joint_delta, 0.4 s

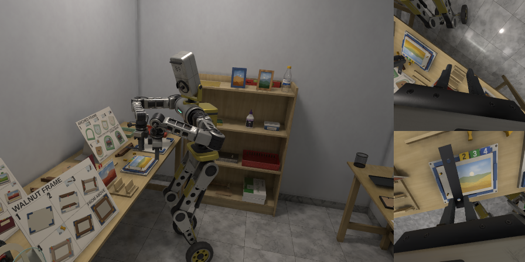R joints 90 5 -89 94 -90 91 121, 370 60 147, 0 -1 -100, -53 -85 1, 21. L joints 81 86 -64 110 111 -102 17, 338 368 238, -5 -26 -97, 19 95 -26, 36. Torso joints 400. Base. Camera 611 1634 846, -34 -88 -34, -94 34 6

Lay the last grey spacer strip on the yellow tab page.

R431401439369435430470479 L500500500500501501500500 B500500500
